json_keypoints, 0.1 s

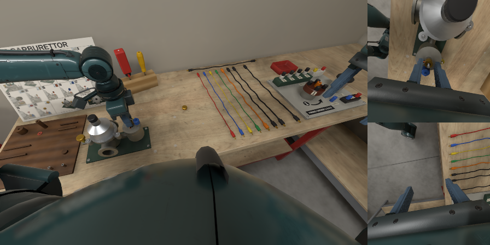R 366 -318 1102, -1 0 -100, 89 46 -1, 75. L 368 248 939, 1 -1 -100, 88 47 1, 26. Base. Head 8 53. Camera 103 11 1318, 60 9 -80, 15 -99 0
{"right": {"points": [367.5, -317.3, 1221.7, 323.9, -339.2, 1102.2, 408.6, -295.9, 1101.2]}, "left": {"points": [366.5, 249.2, 1059.4, 388.3, 259.4, 939.6, 347.7, 237.5, 939.2]}, "base": [0.0, 0.0, 0.000], "head": [0.148, 0.923]}

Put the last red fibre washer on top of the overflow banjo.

{"right": {"points": [367.3, -317.6, 1221.6, 323.7, -339.4, 1102.1, 408.3, -296.2, 1101.1]}, "left": {"points": [366.1, 252.2, 1087.7, 388.2, 262.3, 967.9, 347.6, 240.5, 967.5]}}
